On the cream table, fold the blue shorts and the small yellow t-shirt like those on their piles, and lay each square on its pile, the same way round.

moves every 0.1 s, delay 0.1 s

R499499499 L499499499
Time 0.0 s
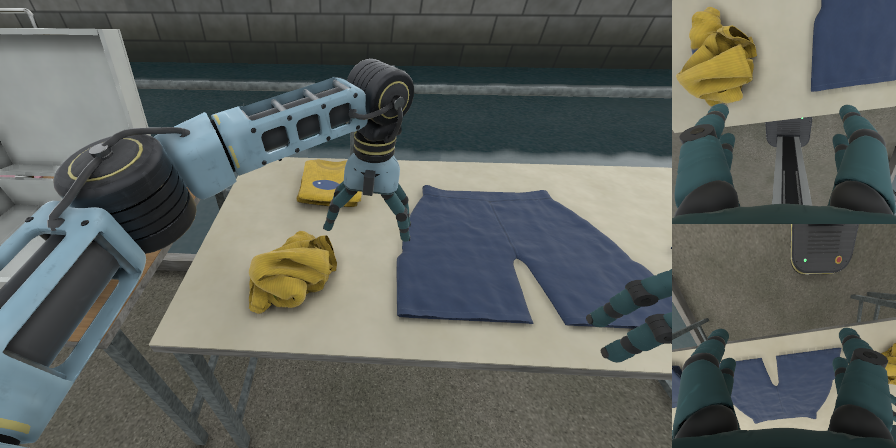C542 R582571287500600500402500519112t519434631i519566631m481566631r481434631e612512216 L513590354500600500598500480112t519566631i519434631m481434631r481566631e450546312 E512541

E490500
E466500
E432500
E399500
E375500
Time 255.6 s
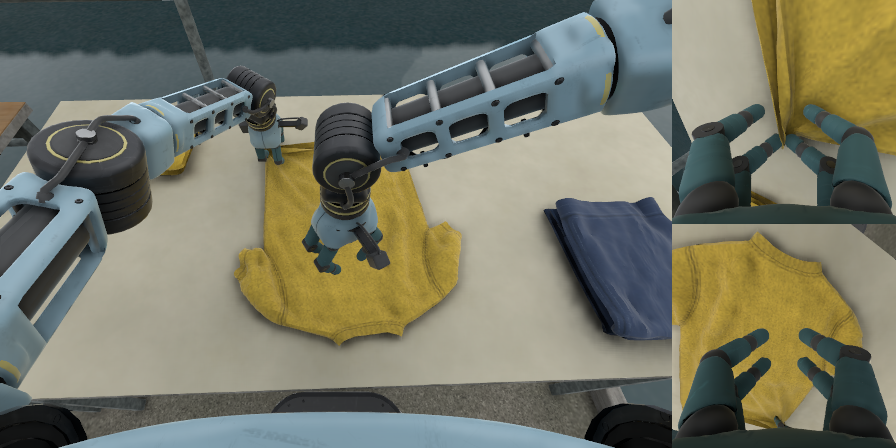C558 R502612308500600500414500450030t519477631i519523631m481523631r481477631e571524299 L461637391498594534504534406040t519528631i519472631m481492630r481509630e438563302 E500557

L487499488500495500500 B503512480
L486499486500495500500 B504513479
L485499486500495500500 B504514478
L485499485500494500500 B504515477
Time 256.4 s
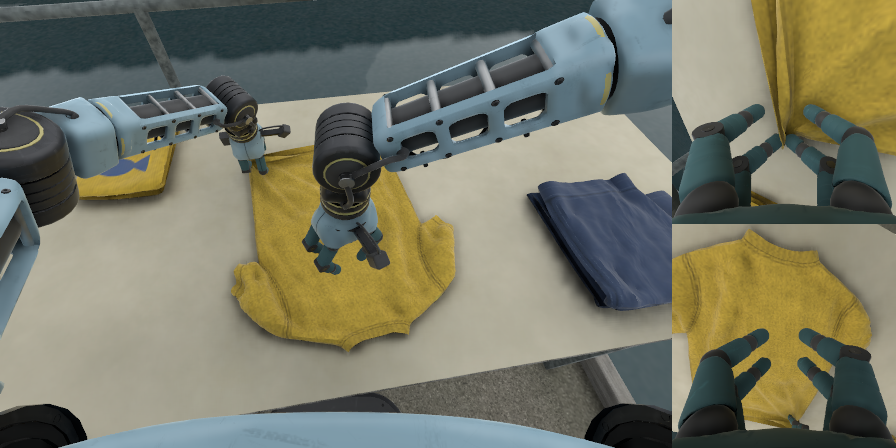C558 R502612308500600500414500450030t519477631i519523631m481523631r481477631e571524299 L451637382494594534516535408040t519528631i519472631m481492630r481509630e421557300 E500557

L485499483500494500500 B504516475
L485499483500494500500 B504516475
L485499482499494500500 B504515476
L487499483499494500500 B504515476
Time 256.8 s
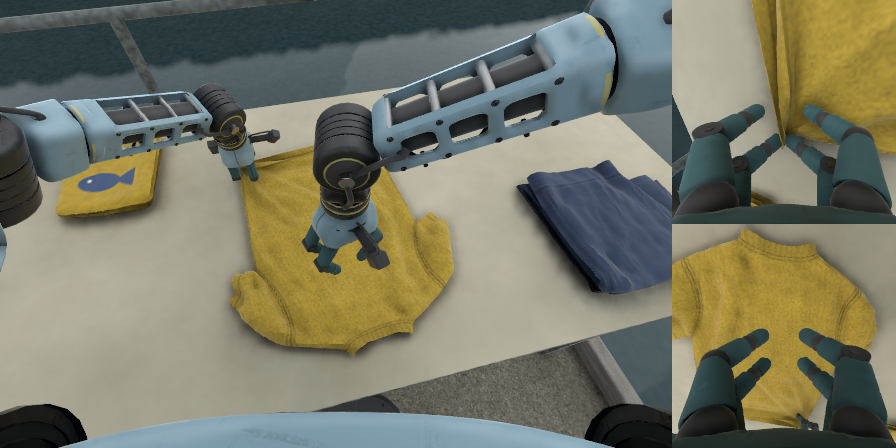C558 R502612308500600500414500450030t519477631i519523631m481523631r481477631e571524299 L446637377492594534522535409040t519528631i519472631m481492630r481509630e414555297 E500557

L489499484500494500500 B504514477
L489499485500495500500 B504513478
L489500485500495500500e489493494 B504512480
L490500485500495500500 B504512481
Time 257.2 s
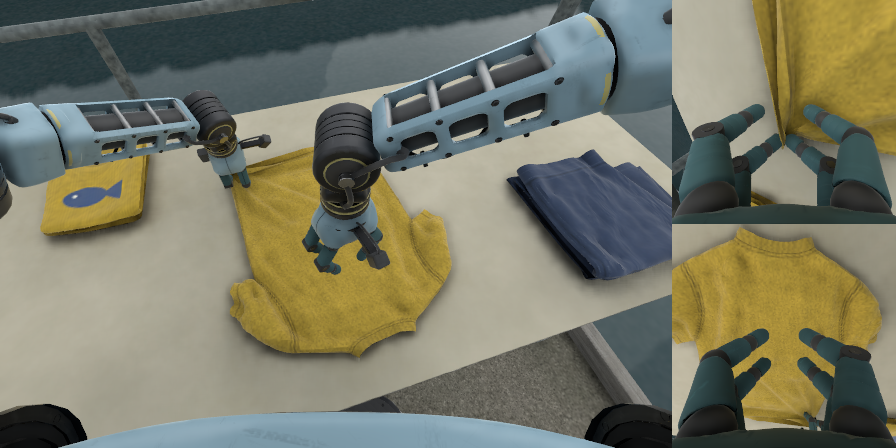C558 R502612308500600500414500450030t519477631i519523631m481523631r481477631e571524299 L441637371490594533529534411040t519528631i519472631m481492630r481509630e408553295 E500557

L492499486500496500500 B503511482
L493499487500496500500 B502510484
L494499489499497500500 B502508487
L495499490500497500500 B502507489
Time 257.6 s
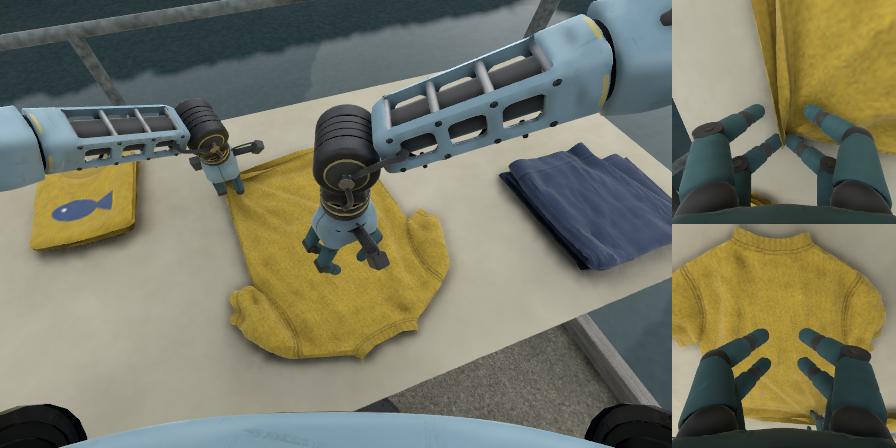C558 R502612308500600500414500450030t519477631i519523631m481523631r481477631e571524299 L439638367488594533533535412040t519528631i519472631m481492630r481509630e405552293 E500557

L496499492 B502506491
L497499494500498500500 B501505493
B501503495
L499499497
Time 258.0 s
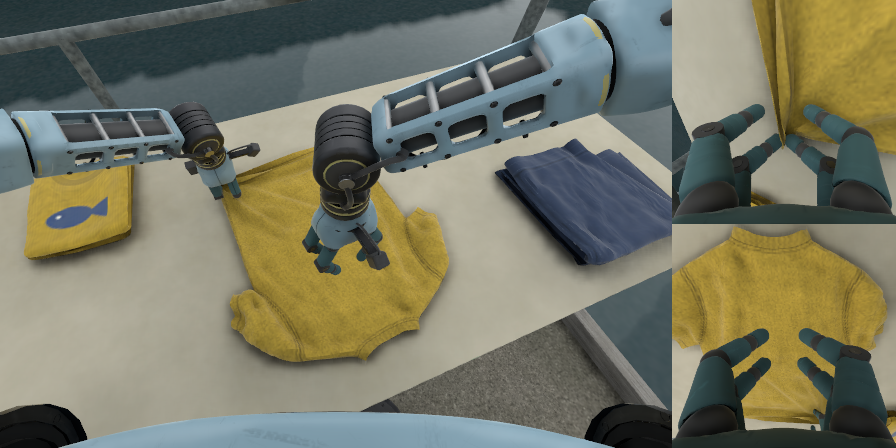C558 R502612308500600500414500450030t519477631i519523631m481523631r481477631e571524299 L437638365488594532535534413040t519528631i519472631m481492630r481509630e403551292 E500557

hold
hold
hold
hold
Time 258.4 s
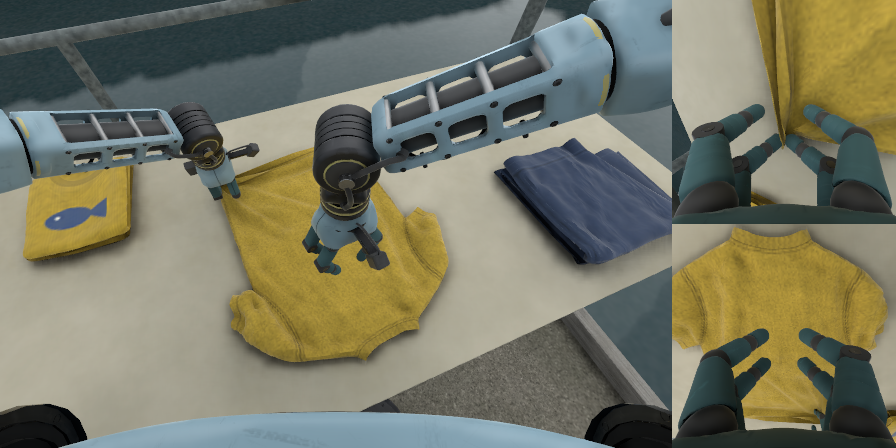C558 R502612308500600500414500450030t519477631i519523631m481523631r481477631e571524299 L437638365487594532535534413040t519528631i519472631m481492630r481509630e403551292 E500557

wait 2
R494500496
R486500492
R475501488
R467501484
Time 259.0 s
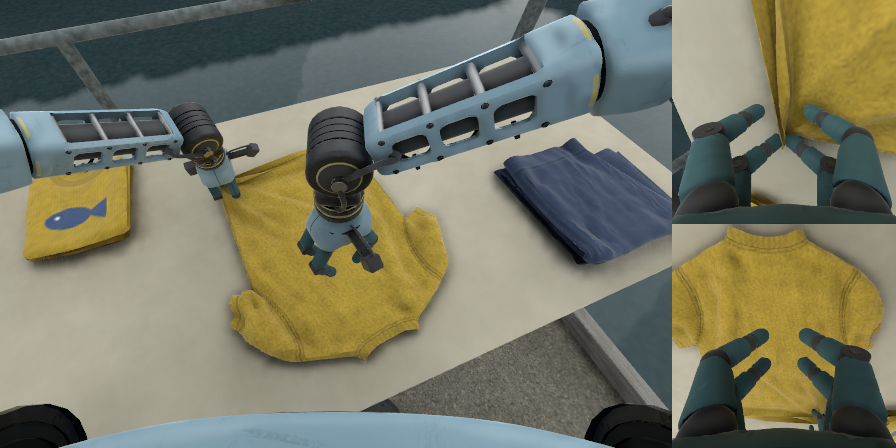C558 R500612306500600500414500450030t519477631i519523631m481523631r481477631e569524299 L437638365487594532535534413040t519528631i519472631m481492630r481509630e402551292 E500557

R464503483
R464504482500499500500
R466505483
R467506483500499501500
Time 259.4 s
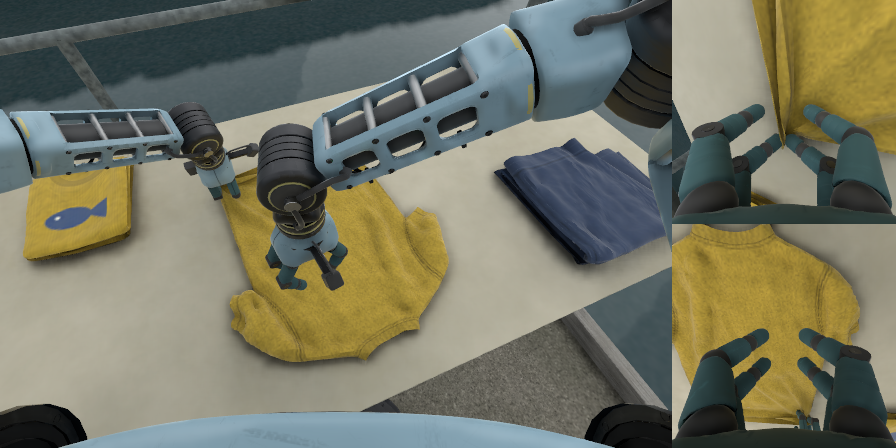C558 R488613301501600500414501449030t519477631i519523631m481523631r481477631e558526301 L437638365487594532535534413040t519528631i519472631m481492630r481509630e403551292 E500557

R469508484
R470509485
R472510486
R473510486
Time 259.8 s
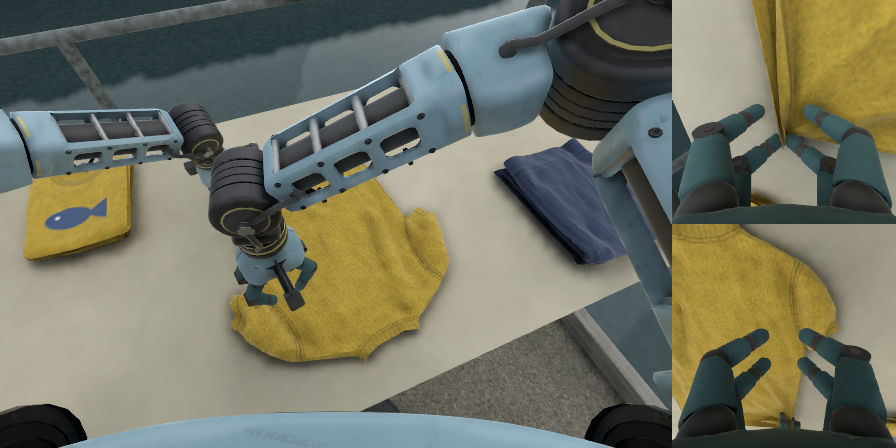C558 R477616296501600500414500449030t519477631i519523631m481523631r481477631e547528300 L437638365487594532535534413040t519528631i519472631m481492630r481509630e403551292 E500557

R475511486500499501500
R476513487
R478517488
R480521489501501501500
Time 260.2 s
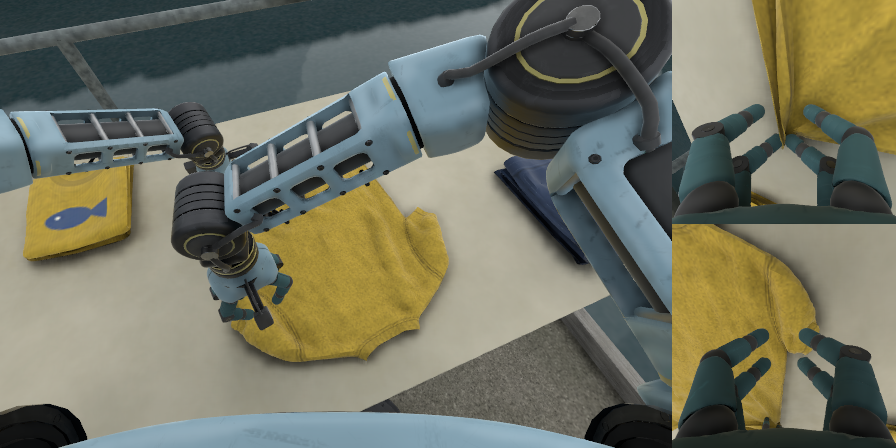C558 R468620292500600500414500448030t519477631i519523631m481523631r481477631e538532299 L437638365487594532535534413040t519528631i519472631m481492630r481509630e403551292 E500557

R484521491
R489519492501502500500
R495512495
hold
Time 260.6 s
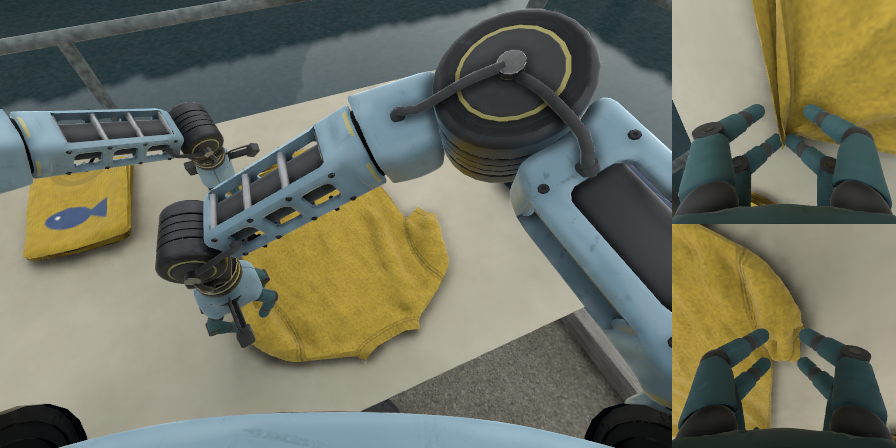C558 R463627289500600500414500449030t519477631i519523631m481523631r481477631e531537297 L437638365488594532535534413040t519528631i519472631m481492630r481509630e403551292 E500557

R500501499500500501500
hold
hold
hold
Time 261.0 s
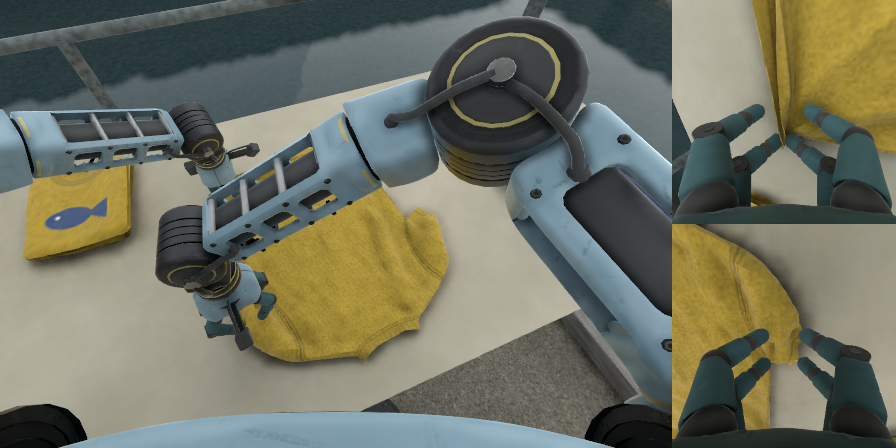C558 R462628289500600500414500450030t519477631i519523631m481523631r481477631e530538297 L437638365487594532535534413040t519528631i519472631m481492630r481509630e403551292 E500557

hold
hold
R502499499
hold
R502500499
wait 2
R500503499
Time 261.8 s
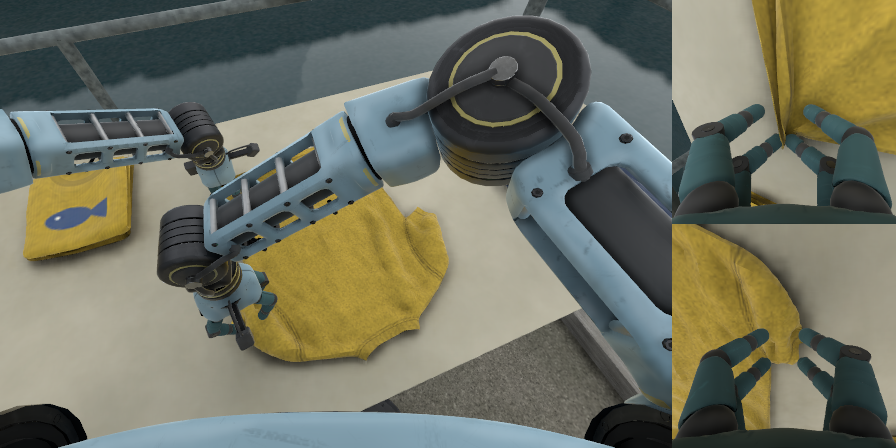C558 R462628289500600500414500450030t519477631i519523631m481523631r481477631e530538297 L437638365488594532535534413040t519528631i519472631m481492630r481509630e403551292 E500557

R498507500500501500500e498511501
R495513501e498521502
R493517501500502500500e497529502
R494518501500502500500e497528501
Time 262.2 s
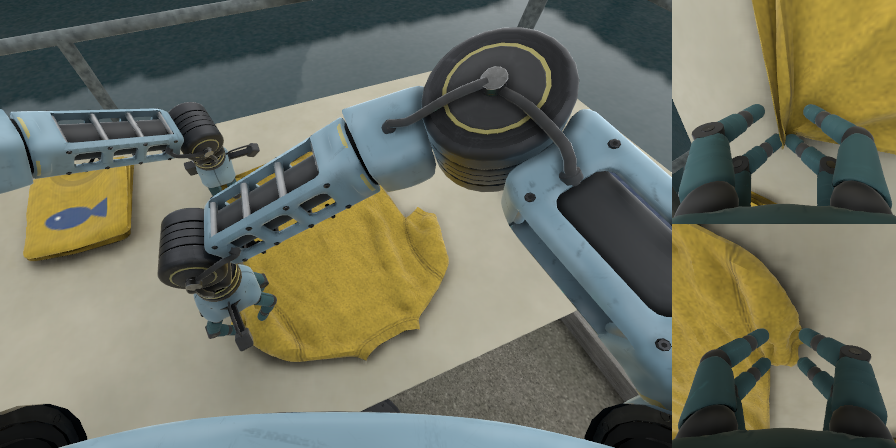C558 R462630289500600500413500450030t519477631i519523631m481523631r481477631e529541297 L437638365488594532535534413040t519528631i519472631m481492630r481509630e403551292 E500557

R496517500e497523500
R498515500501502500500e497517500
R500513499e500516500 Le500502499
R500512499e502515500
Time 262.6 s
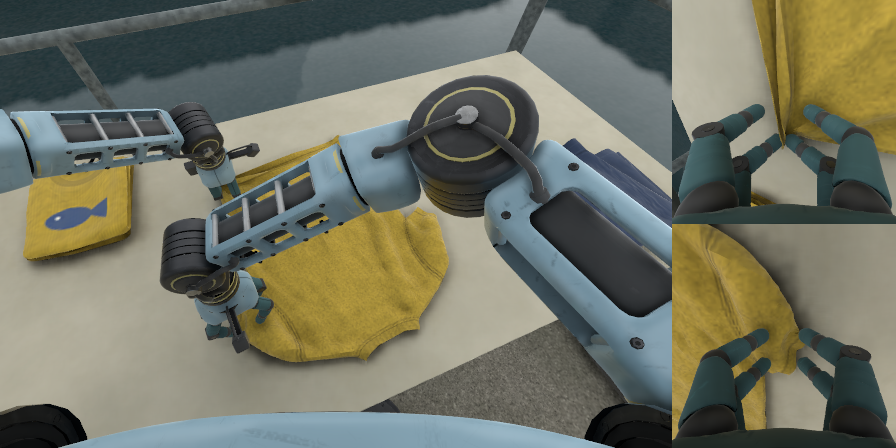C558 R460636290500600500412500452030t519477631i519523631m481523631r481477631e528549297 L437638365488594532535534413040t519528631i519472631m481492630r481509630e403551292 E500557

R501509499e501515500
R501508499e502514500
R501505499e504513501
Re503509501 Le503499501
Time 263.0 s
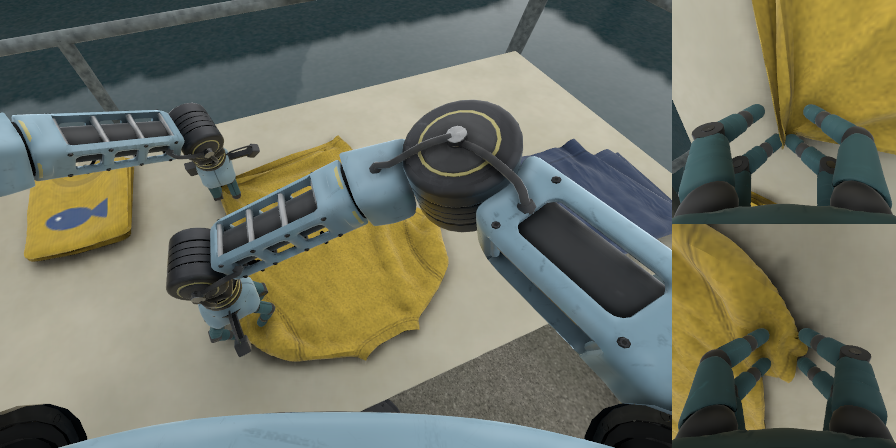C558 R459641290500600500412501453030t519477631i519523631m481523631r481477631e529554297 L437638365487594532536534413040t519528631i519472631m481492630r481509630e403552292 E500557

hold
hold
hold
hold
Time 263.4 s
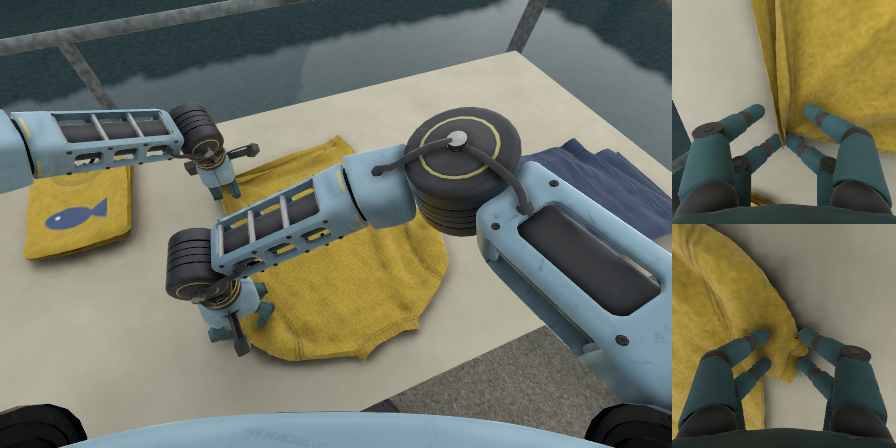C558 R459640290501600501412501453029t518477631i519523631m481523631r481477631e529555298 L437638365487594532535534413040t519528631i519472631m481492630r481509630e403551293 E500557

Rt500504500i500495500m500495500r500504500
hold
R501502499t500504500r500504500e504506501
Rt500504500i500495500m500495500r500504500
Rt500504500i500495500m500495500r500504500
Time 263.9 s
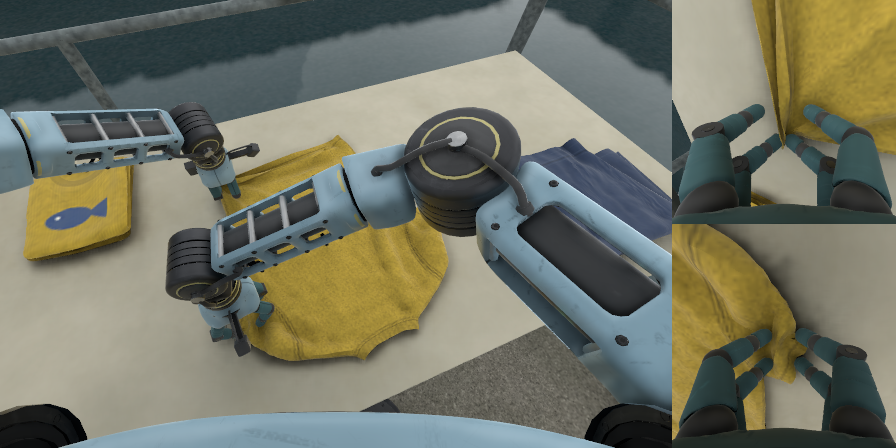C558 R459640290501600501412501453022t518480631i519519631m481519631r481480631e529556298 L437638365487594532535534413040t519528631i519472631m481492630r481509630e403551293 E500557

Ri500495500
Rt500504500i500495500m500495500r500504500
Rt500503501i500495500m500495500
Rt500503501i500495500r500503501
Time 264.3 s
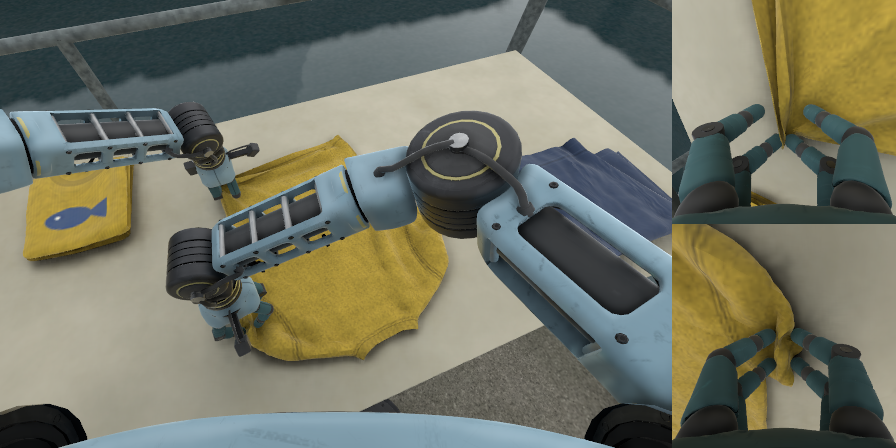C558 R460640290501600501412501453014t518484630i519514631m481515631r481484630e529556298 L437638365487594532535534413040t519528631i519472631m481492630r481509630e403551292 E500557

Rt500503501i500495500m500495500r500498501
Rt500504500i500495500m500495500
Rt500505500i500495500m500495500
Rt500505500i500495500m500495500r500498500
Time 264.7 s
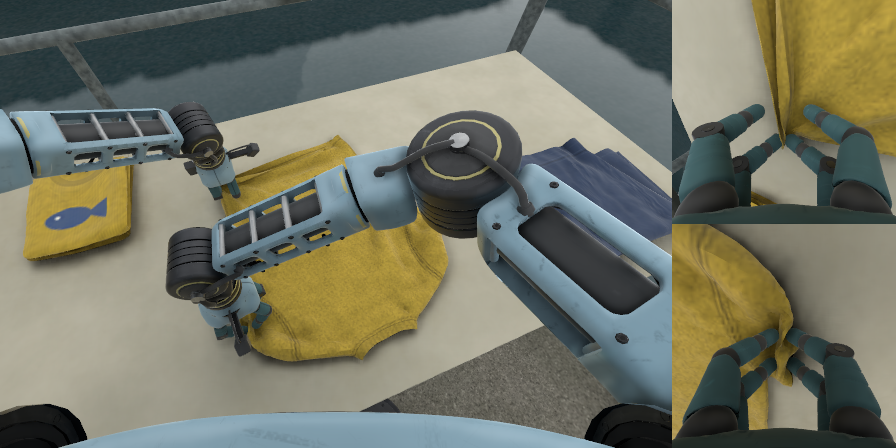C558 R460640290501600500412501453005t518488631i519509631m481509631r481485631e529556298 L437638365487594532535534413040t519528631i519472631m481492630r481509630e403551293 E500557

Rt500500501i500494500m500495500
Rt500499500i500494499m500495500
R501502499500500501500i500493499m500495500
Rt500505498i500491496m500494497r500506498
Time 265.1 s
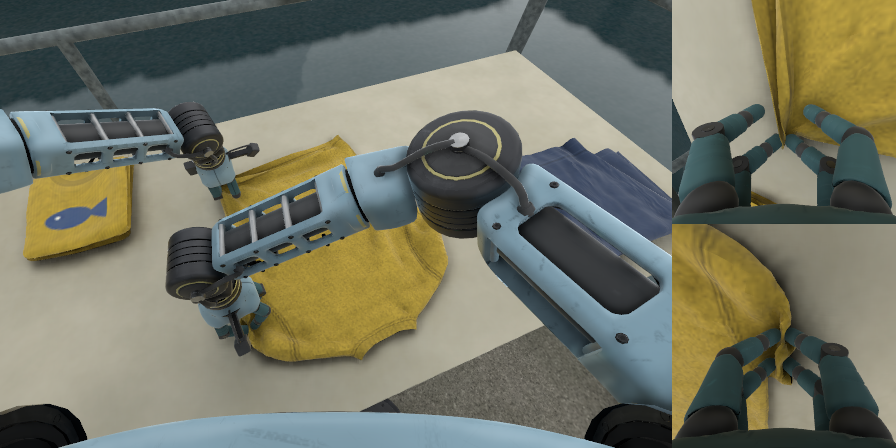C558 R459640290501600500412501453001t518490631i519507632m481504631r481484631e530556298 L437638365487594532535534413040t519528631i519472631m481492630r481509630e403551293 E500557

Rt500514494i500480488m500483489r500519492
Rt500522489i500470478m500474480r500530484
Rt500523487i500467476m500472478r500531482
Rt500522488r500531483
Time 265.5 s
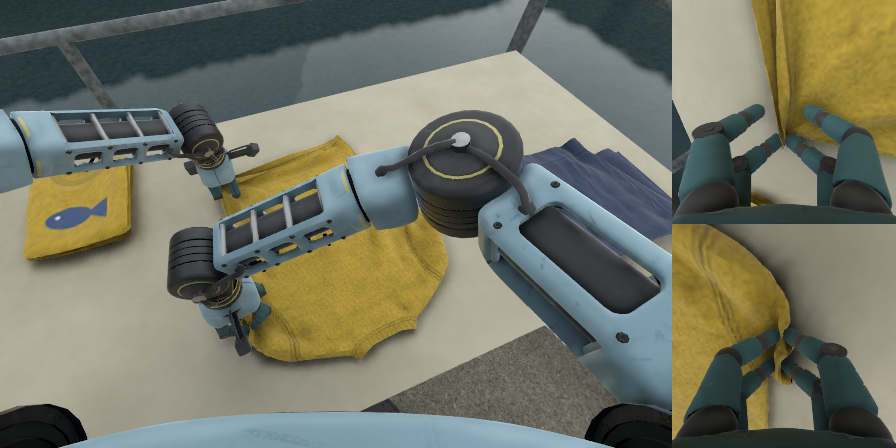C558 R460640290500600500412500453000t519490631i519506632m481502630r481485630e530556298 L437638365487594532535534413040t519528631i519472631m481492630r481509630e403551293 E500557

R501502499m500472479e502506500
Re502509500
hold
R502502500e503511500
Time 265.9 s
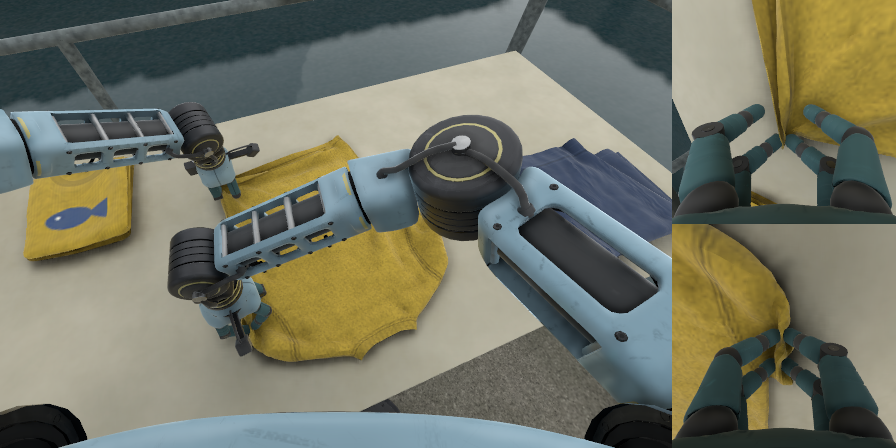C558 R460640290500600500412500453000t519490630i519506632m481502630r481486630e530558298 L437638365488594532535534413040t519528631i519472631m481492630r481509630e403551293 E500557

Re504512500
hold
Rr500530483
R502502500
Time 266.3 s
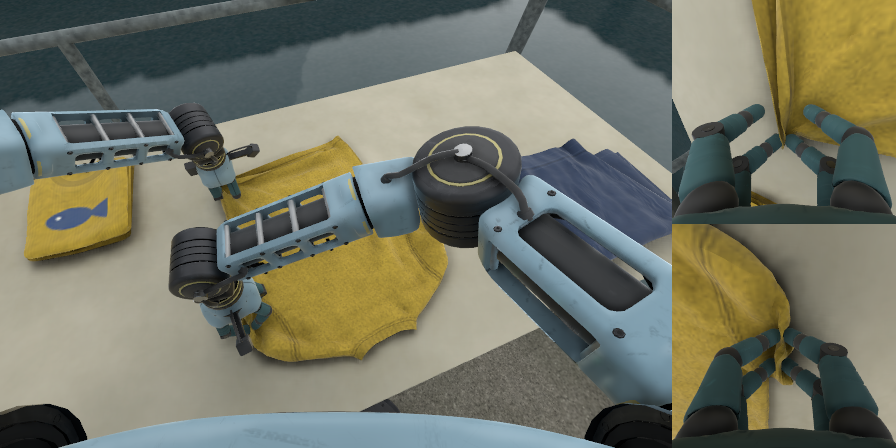C558 R460641290500600500412500453000t519490630i519506632m481502630r481486630e532561298 L437638365488594532535534413040t519528631i519472631m481492630r481509630e403551293 E500557

R503502500
hold
hold
hold
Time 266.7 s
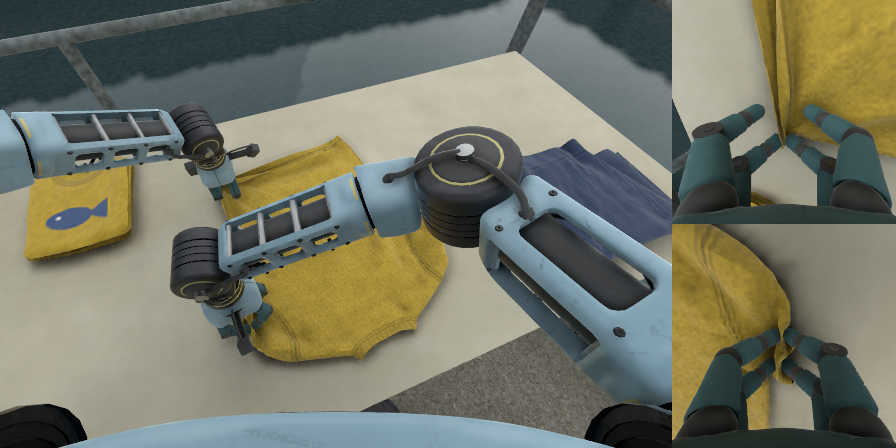C558 R460641290500600500412500453000t519490630i519506632m481502630r481486630e532561298 L437638365488594532535534413040t519528631i519472631m481492630r481509630e403552293 E500557

R503502500
hold
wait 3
R503496500 L502496500
R505490501 L503493500
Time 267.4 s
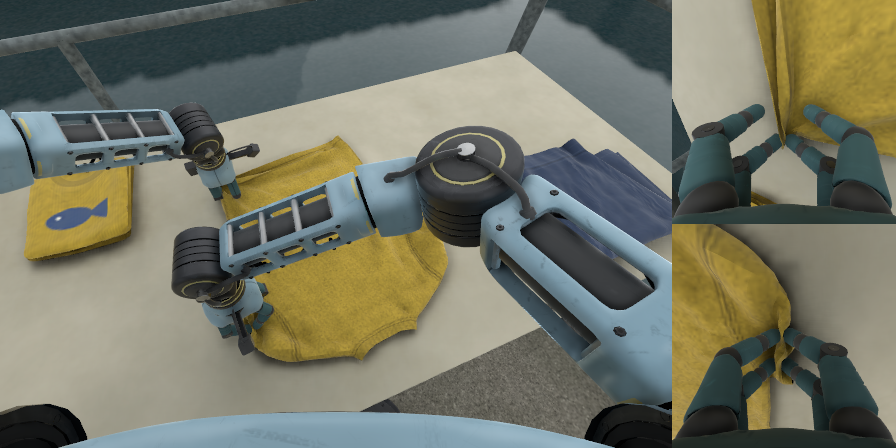C558 R460641290500600500412500453000t519490630i519506632m481502630r481486630e532561298 L437638365488594532535534413040t519528631i519472631m481492630r481509630e403551293 E500557

R507482501 L506488501500499501500
R510475502i500468477 L508486501
R512473502 L510485502500498501500
R515474503 L511486503
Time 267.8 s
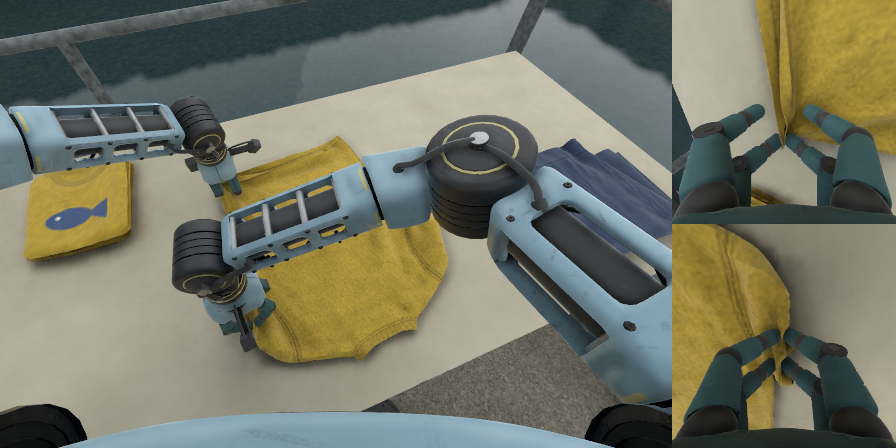C558 R462636290500600500412500453000t519490630i519506632m481502630r481486630e535558300 L438635365487594532536534413040t519528631i519472631m481492630r481509630e404550293 E500557

R516478504499499501500 L513487504500499501500
R518481505 L513489504499499501500
R521484506499499502500 L515490504499499501500
R525486506499499503500 L517491504499499501500
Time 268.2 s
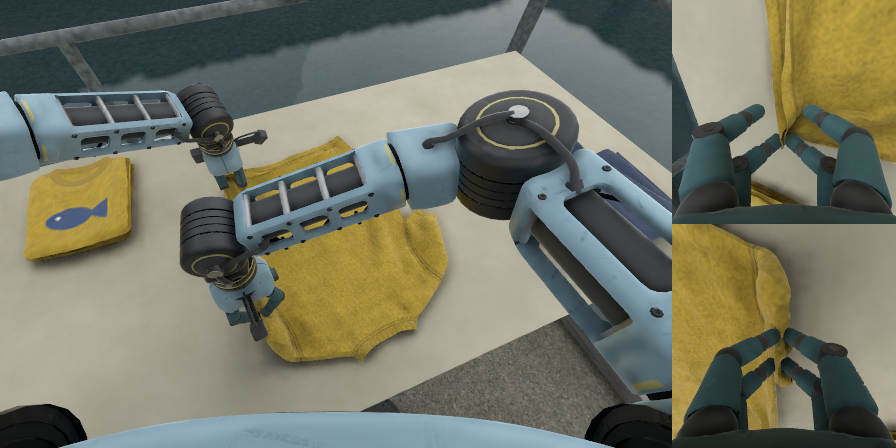C558 R467628292499600500412499452000t519490630i519506632m481502630r481486630e541554302 L442631367485594531537534414040t519528631i519472631m481492630r481509630e406549294 E500557

R528487507498499504500 L518491505500499502500
R529488507498499504500 L520492505
R530490508498499504500 L520494506500499502500
R530492508498499503500 L520495506499499501500
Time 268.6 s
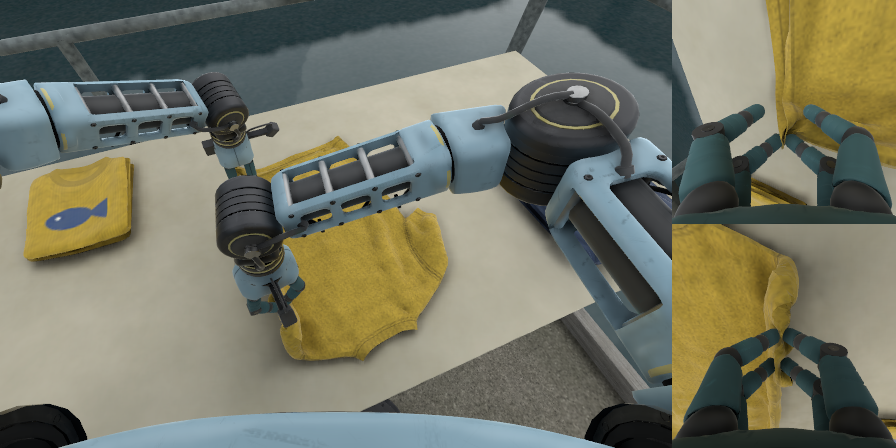C558 R475623295495600498413494451000t519490630i519506632m481502630r481486630e553551304 L448628369484594530537534414040t519528631i519472631m481492630r481509630e411548297 E500557

R530494508498499503500 L519497505499499501500
R529497508498498503500 L519497505
R528500507498498504500 L518499504500499501500
R527503507498499504500 L517500504
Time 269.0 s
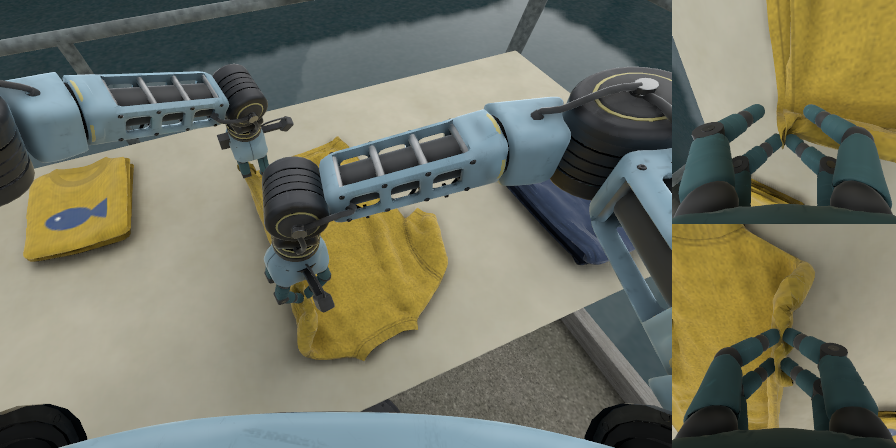C558 R485621298490599496414490450000t519490630i519506632m481502630r481486630e565550304 L454627371482594529538534414040t519528631i519472631m481492630r481509630e417549300 E500557

R527506507498499505500 L517503504500498501500
R526509507497499505500 L517505505
R526512506497498504500 L517507505
R526515506497499504500 L516508505500499500500
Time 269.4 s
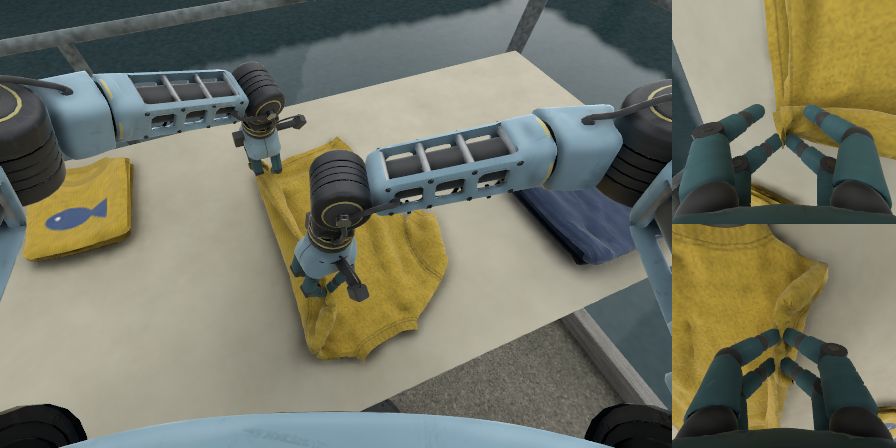C558 R494623300485599493416484449000t519490630i519506632m481502630r481486630e577552302 L459628373481594528539534414040t519528631i519472631m481492630r481509630e423550302 E500557

R526517506497499504500 L516509504
R525519506498499505500 L515510503500498501500
R521518505498499504500 L514509503
R516515504499499503500 L510508502
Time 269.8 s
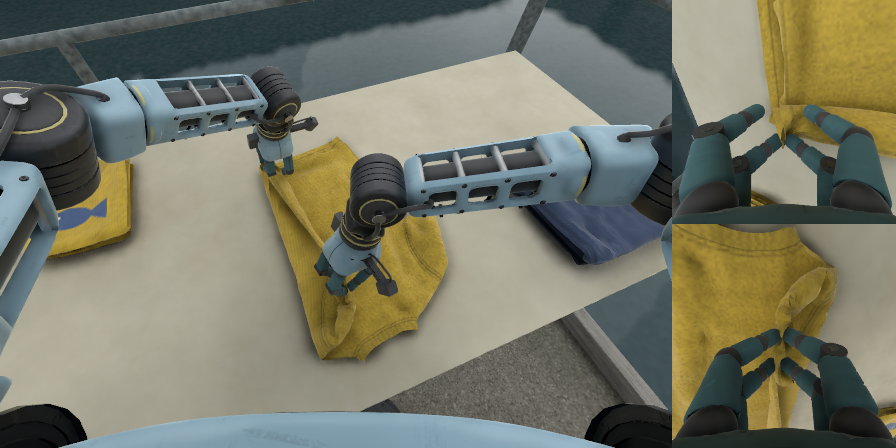C558 R502628303480597490417477449000t519490630i519506632m481502630r481486630e587555299 L465631375480594527540533415040t519528631i519472631m481492630r481509630e430553303 E500557

R510509502 L506505501
hold
hold
hold
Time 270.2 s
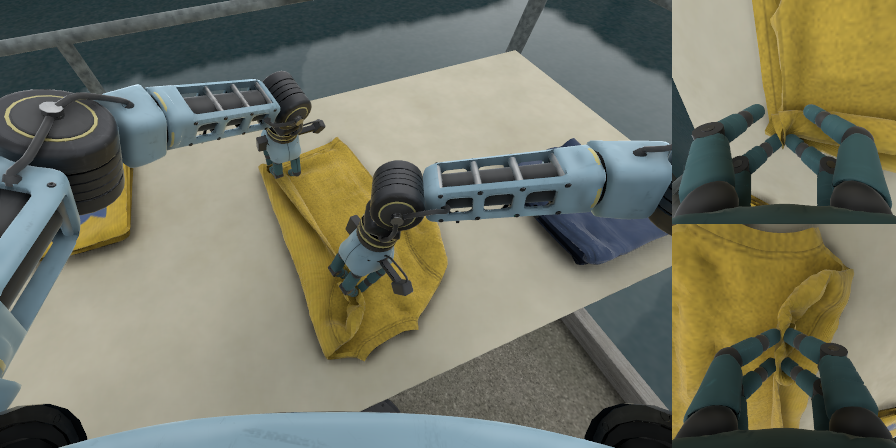C558 R506632304477597488418474448000t519490630i519506632m481502630r481486630e591557296 L467633376479594527541534415040t519528631i519472631m481492630r481509630e434555303 E500557

hold
hold
R499499500 L500500499
R498499500 L500500500
hold
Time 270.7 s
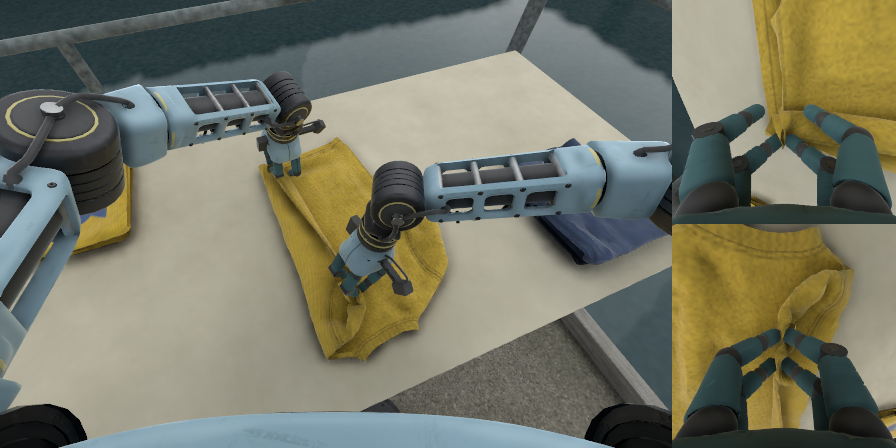C558 R506632304477597489418475448000t519490630i519506632m481502630r481486630e591557296 L467633376479594527541534415040t519528631i519472631m481492630r481509630e434555303 E500557

hold
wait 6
R498497499 L498494499500500499500
R497495500 L496488499500499498500
R494491501500501499500 L493480498500498497500
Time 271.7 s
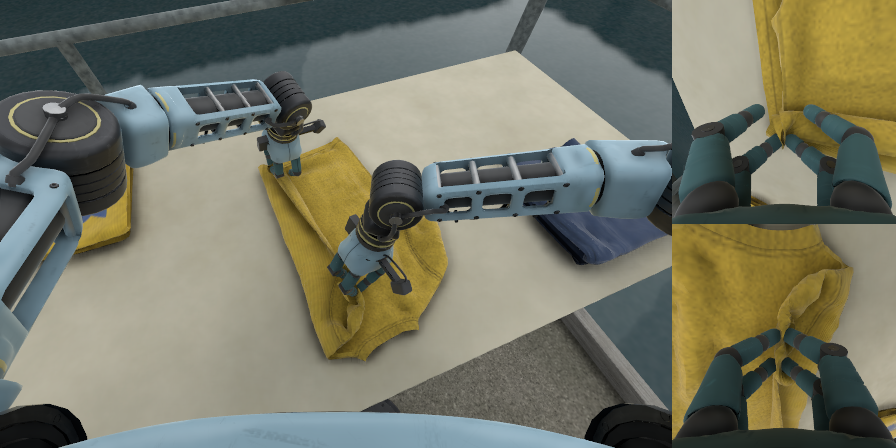C558 R506632304477597489418475448000t519490630i519506632m481502630r481486630e590557297 L467633376479594527541534415040t519528631i519472631m481492630r481509630e434555303 E500557

R492489502501501498500 L490476498500498497500
R490488502501501497500 L487477497500498496500
R489489502501501497500 L485480497500498496500
R489490503501501497500 L483487496500498497500
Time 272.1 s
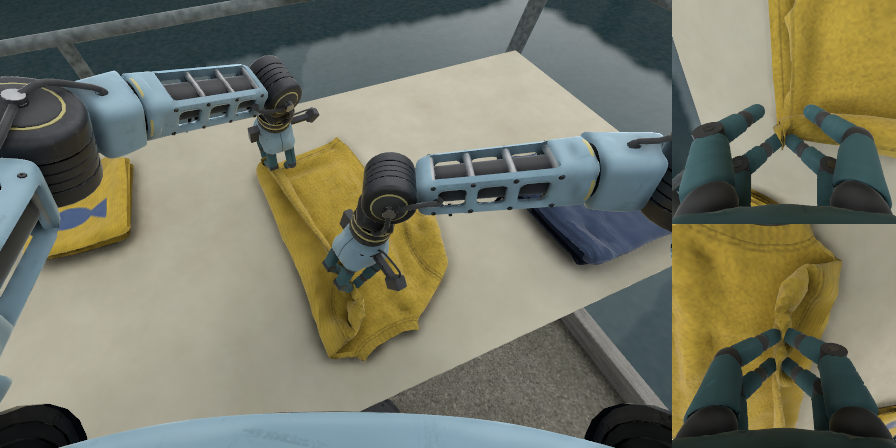C558 R504629305479597489418476449000t519490630i519506632m481502630r481486630e588556298 L465626376482595527544532416040t519528631i519472631m481492630r481509630e429551303 E500557

R489492502501501497500 L482492495500498498500
R488493501501501498500 L479497493
R488494500501501498500 L477500492
R489495501502501498500 L475501491
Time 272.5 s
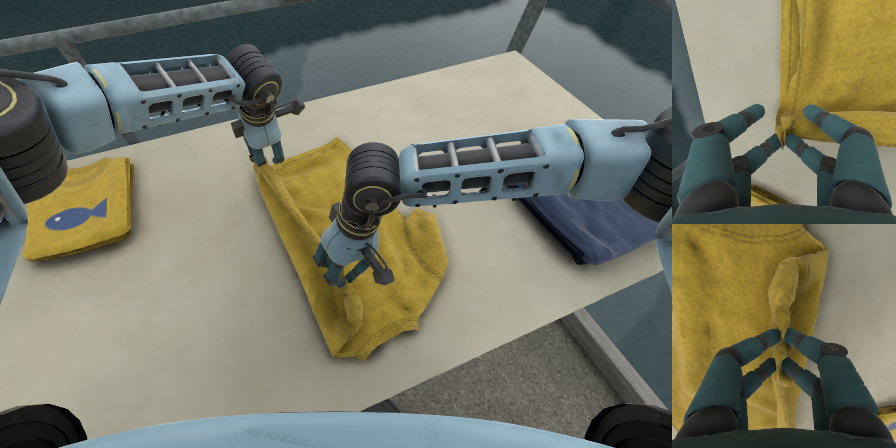C558 R500626306482598490416480449000t519490630i519506632m481502630r481486630e583554300 L459623374485595527546531417040t519528631i519472631m481492630r481509630e422549301 E500557

R492496501 L476502491
R495497501501501499500 L477506491500500502500
L479511492500500504500
R500500500 L481517492500500505500
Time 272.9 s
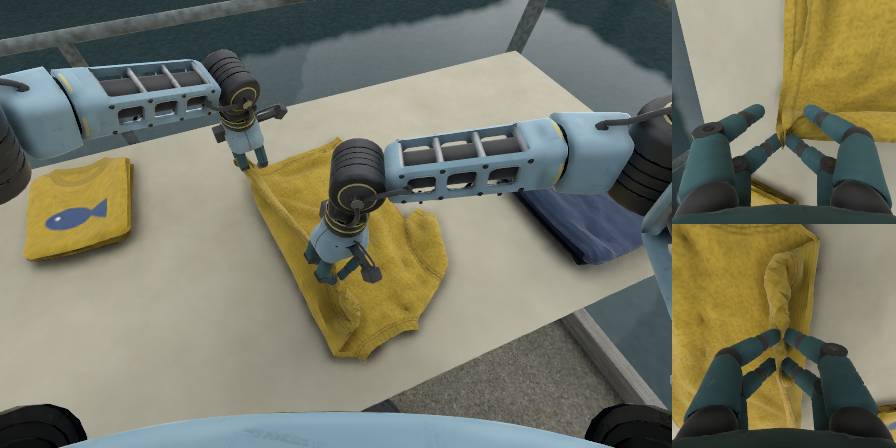C558 R497625307484598492415482450000t519490630i519506632m481502630r481486630e580553301 L451624372484595527546531417040t519528631i519472631m481492630r481509630e415548299 E500557

R500501500 L483520492499500505500
R500501500 L487519493499500506500
R501502501 L491514495499500507500
R505503503499500502500 L500506499499501511500
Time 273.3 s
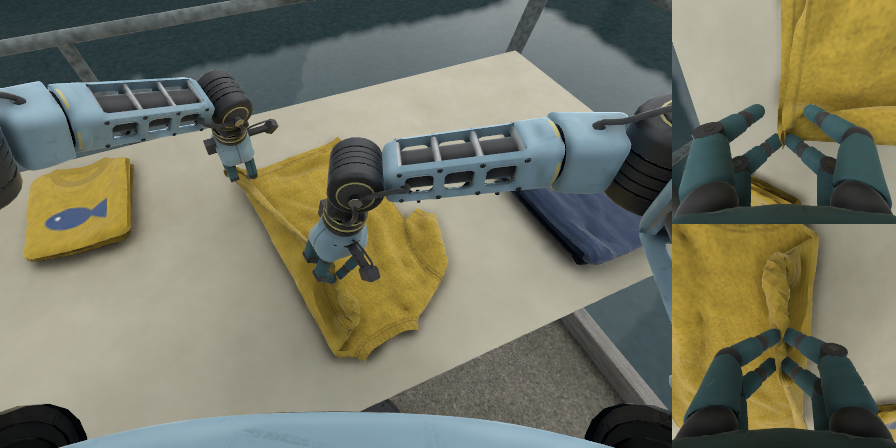C558 R497625307484598492415482450000t519490630i519506632m481502630r481486630e579554302 L444630369479594526544533417040t519528631i519472631m481492630r481509630e413550298 E500557

R510505506498500503500 L509498503499501514500
R515507509498500505500 L517494508498501517500
R517509510498500505500 L521493511498501517500
R516510510497500506500 L523496511498501516500
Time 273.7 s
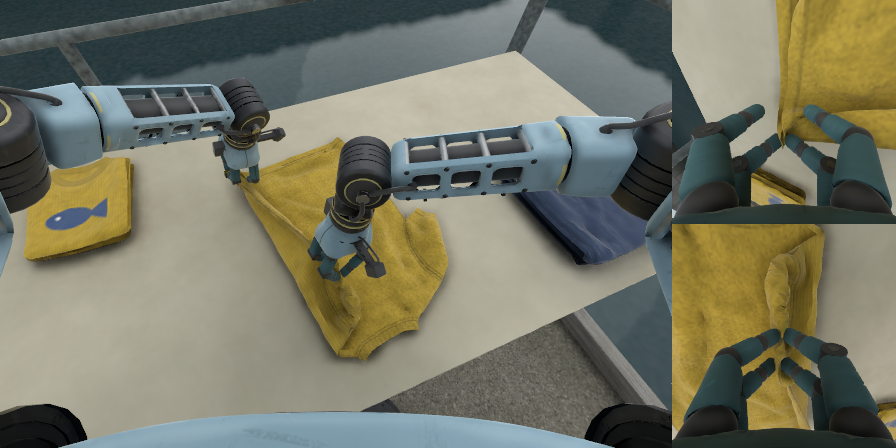C558 R499627309482598490416479451000t519490630i519506632m481502630r481486630e583555300 L446631370466591525539538416040t519528631i519472631m481492630r481509630e421551301 E500557

R514509509497500506500 L522499510497502515500
R512510507497500506500 L521503510497502514500
R511510506497500506500 L521506511497502514500
R510509505498500505500 L519508511498501512500
